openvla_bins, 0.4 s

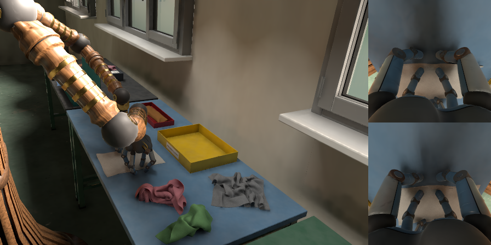R -216 213 1450, -6 91 41, -96 -17 23, 54, tips 0 -36 179, 37 0 179, 0 37 179, -37 0 179. L -325 128 1628, -6 92 40, 28 -37 89, 53, tips 0 36 179, 37 0 179, 0 -37 179, -37 0 179. Base. Camera 808, 6 -91 -40

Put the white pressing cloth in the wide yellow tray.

126 126 132 128 128 128 52 128 133 128 124 128 128 127 124 128 132 128 128 130 130 124 128 128 128 52 128 123 128 124 128 128 128 131 128 132 128 129 128 128 128
